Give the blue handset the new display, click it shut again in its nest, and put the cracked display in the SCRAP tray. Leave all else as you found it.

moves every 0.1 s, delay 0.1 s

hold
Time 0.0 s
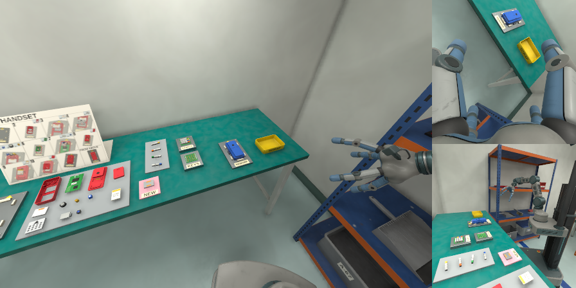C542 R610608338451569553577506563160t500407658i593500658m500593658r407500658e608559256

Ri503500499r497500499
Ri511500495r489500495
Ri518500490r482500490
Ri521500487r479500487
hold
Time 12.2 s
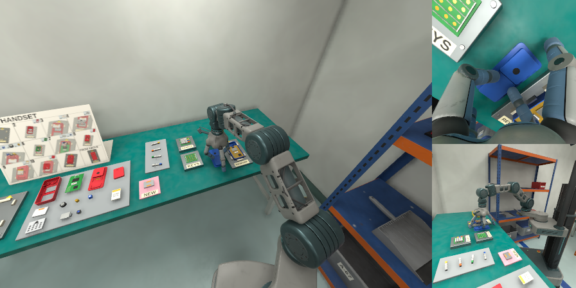C542 R499657395500600500594500534027t500476655i599500655m500522655r401500655e535581333

R501488500t500487502i519500488m500515502r481500487
R506482503t500489502i514500490r486500490
R514480507i510500492r491500493
R528484514m500503501r495500495
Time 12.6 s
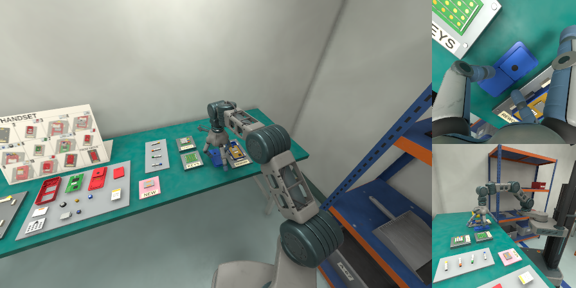C542 R501651396500600500594500534052t500464657i620500642m500535657r380500641e536579333

R540490520500499500500t500505500m500495500
R544496521t500511500m500489500
R540500519t500511500m500489500r499500499
R529502514t500503499m500495499
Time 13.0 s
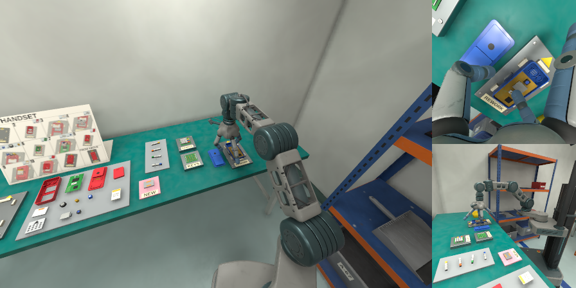C542 R517648403500600500594501535040t500471657i624500638m500530657r377500638e543580337

R517503509t500503500m500497500
R507502504t500504499m500495498r500500501
R502501501t500509497i497500503m500487495r503500503
Rt500501500i500500499m500498500r501500501
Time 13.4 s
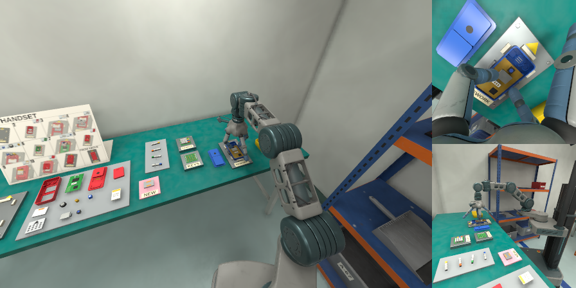C542 R523649407500600500594500535028t500476656i624500638m500523656r376500638e545581338

Rt500504499i498500502m500493498r504500504
R500501500t500498501i501500499m500502502r499500499
R499507500t500497502i501500499m500505503r498500498e501505501
R499513499500499500500t500496502m500507503
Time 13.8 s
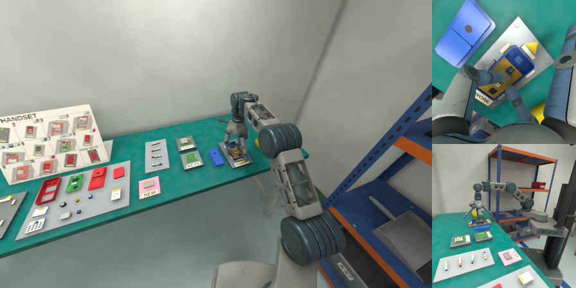C542 R523649407500600500594500535020t500479656i623500639m500518655r378500640e545582338

R499512499i501500499
R500509500
R500505500
hold
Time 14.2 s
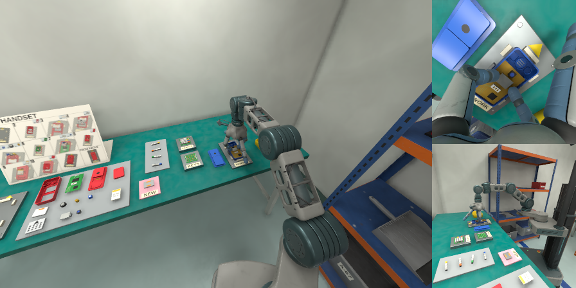C542 R523654407500600500593500536027t500476657i624500639m500523657r376500638e546583339

R500502500
Rt500504501m500497501
hold
Rt500505500m500496500
Rt500506500m500495500
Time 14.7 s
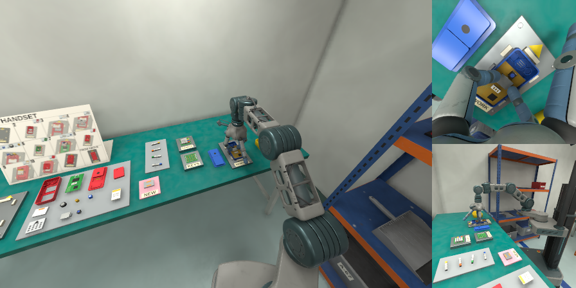C542 R523654407500600500593500536022t500480658i624500639m500521658r376500638e546583339

Rt500502499m500498499
Rt500505497i499500501m500493496r501500501
Rt500507496i497500503m500489495r504500503
Rt500508497i495500505m500489496r506500505
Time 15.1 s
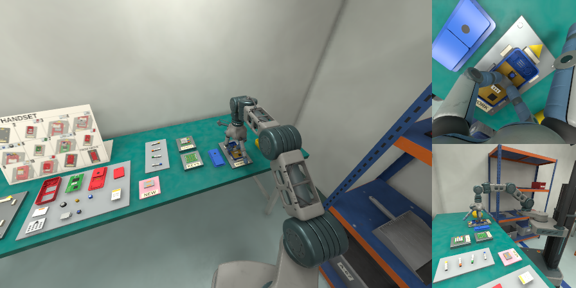C542 R523654407500600500593500536015t500483656i623500639m500517656r376500639e546583339

Rt500506498i494500505m500491497r507500506
Rt500507497i494500505m500490495r507500505
Rt500508497i495500504m500489495r507500505
Rt500508496i494500504m500488494r507500505
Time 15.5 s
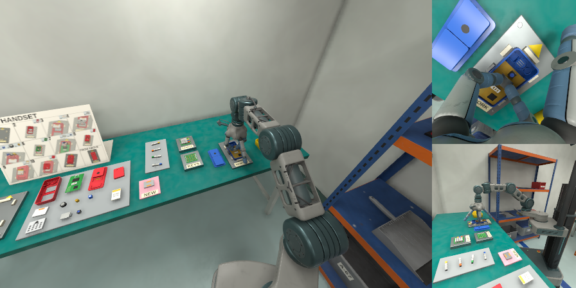C542 R523653407500600500593500536011t500485656i616500645m500515656r385500645e546583339

R500501500t500509496i495500503m500487493r507500505
R500499500t500509495i494500504m500486492r507500505
R500495500i493500505r507500504
R503490499i493500504r505500503
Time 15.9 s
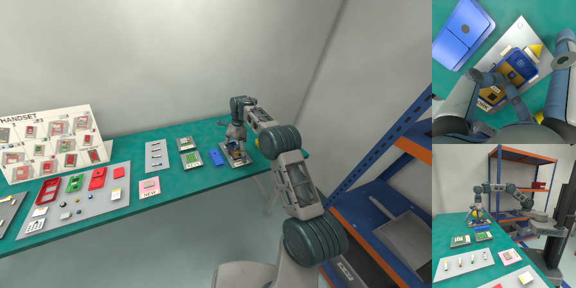C542 R523653407500600500593500536011t500485656i610500649m500515656r393500651e546583338

R514487494
R529487488501500500500r504500502
R545491482502500500500i495500502
R555497478i494500503
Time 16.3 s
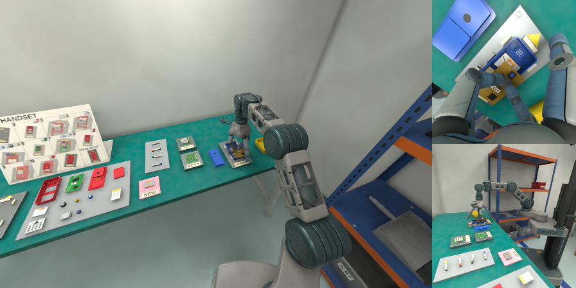C542 R532648403500600501593500536011t500485656i603500653m500515656r398500654e554577332

R555509478499500500500r503500501e536490477
R547519480498500500500e530498485
R529523488
R513521495499500500500
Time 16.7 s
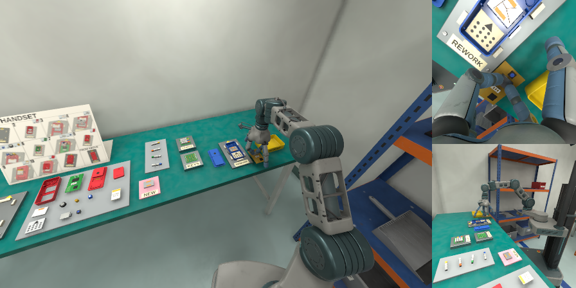C542 R554654395500600500593500536011t500485656i598500656m500515656r402500655e566574325

R503516499
R501511499
hold
R500501500
